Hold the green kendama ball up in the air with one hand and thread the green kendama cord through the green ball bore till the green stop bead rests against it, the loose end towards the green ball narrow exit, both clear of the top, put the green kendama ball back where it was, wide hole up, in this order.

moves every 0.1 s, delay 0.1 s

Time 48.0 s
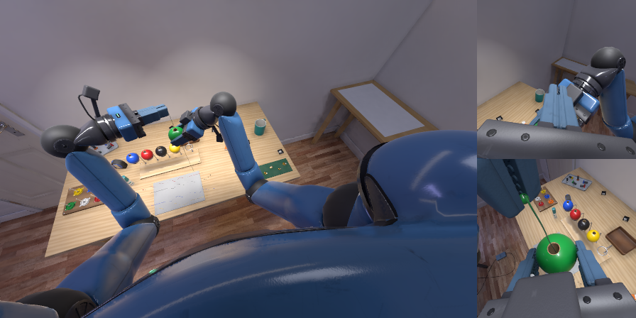C559 R442606345422562503504500600058e516633305 L445578344573517566567500426003e422636270

R501475499
R501477500
R501482500
R500486500
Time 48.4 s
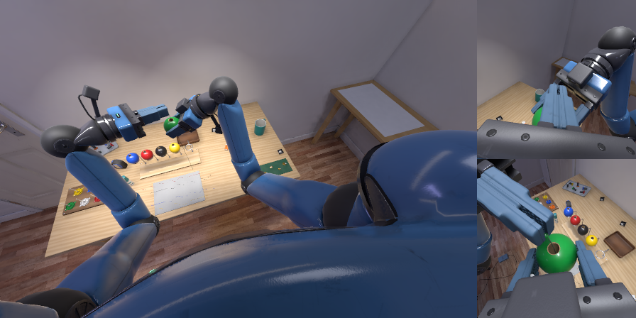C559 R443595345421561503504500600058e512628311 L445578344573517566567500426003e422636270

R500490500
R500493500
hold
hold
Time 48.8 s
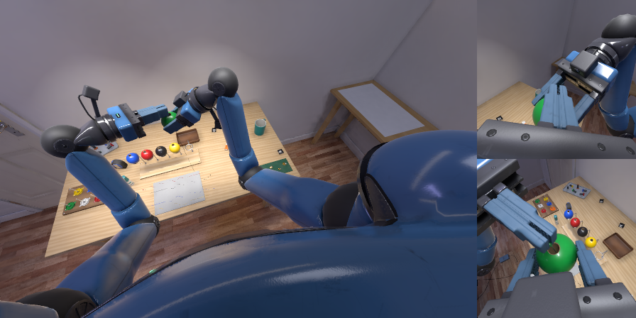C559 R443592345421561503504500600058e511626313 L445578344573517566567500426003e422636270

hold
hold
L501500499500500500518
hold
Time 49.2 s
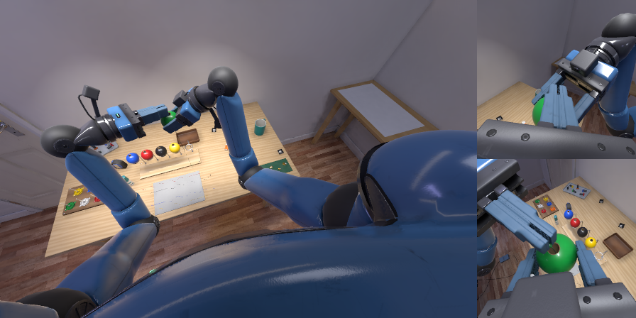C559 R443592345421561503504500600058e511626313 L445578344573517566567500426003e422636270

hold
hold
hold
hold
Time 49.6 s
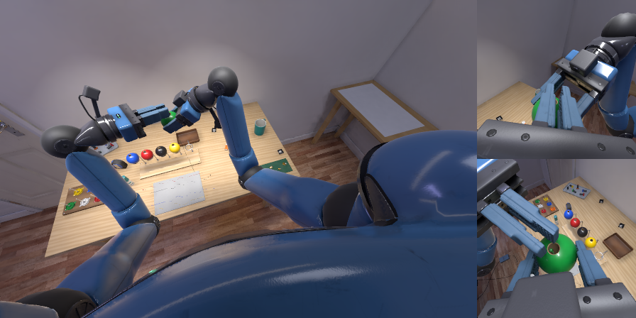C559 R443592345421561503504500600058e511626313 L445578344573517566567500426018e422636270

hold
hold
L494499495
L488499489
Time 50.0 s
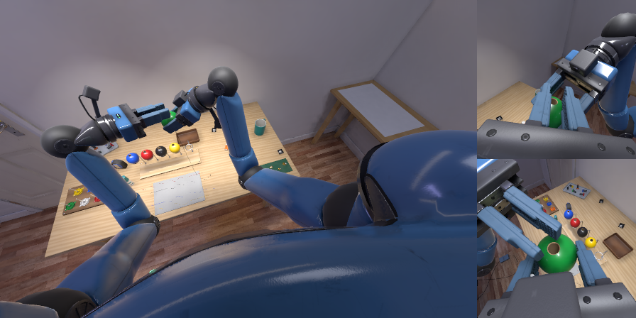C559 R443592345421561503504500600058e511626313 L445578344573517566567500426021e422636270

L482499484
L477499480
L474500477
L475503477
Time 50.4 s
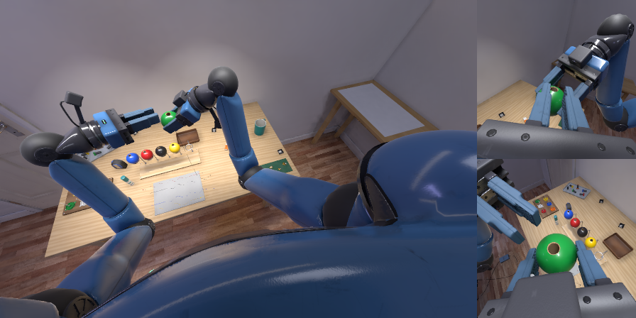C559 R443592345421561503504500600058e511626313 L437578338573517566567500426021e418637266

L480511482499501502500
R501499499 L485522487497501504500
R501496500500500501500 L492536494495500506500
R501493500 L499546500493500507500
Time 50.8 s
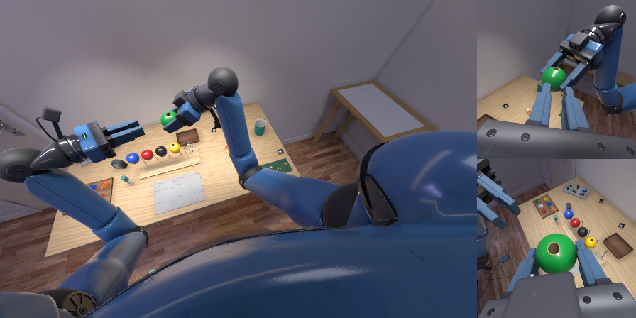C559 R443591345421561503504500600058e511626313 L428585329573522565567500425021e416640258

R501489500500500501500 L502551502493500508500
R500486500 L502551501493500508500
R500484500500500501500 L501551501493500508500
R500484499500500502500 L500552501493500508500
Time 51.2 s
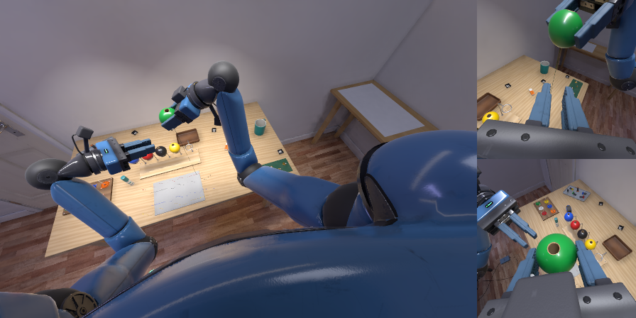C559 R443587345420560503504500600058e509624315 L428605330570535562567500425021e423643253

R500484499500500502500 L501551501493500508500
R499484500500500502500 L502550502493500508500
R499483501500500502500 L505549505495500506500
R500485501500500502500 L508548507497500503500
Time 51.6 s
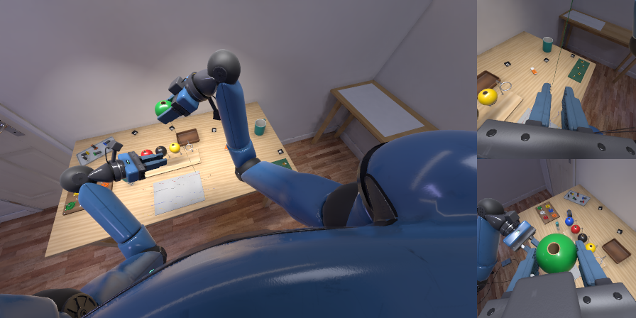C559 R442579345418558503504500600058e507619319 L429631331565551557566500425021e432647245

R500491500 L511546509
R500497500500500501500 L512542509500499501500
L507526505
L502508501
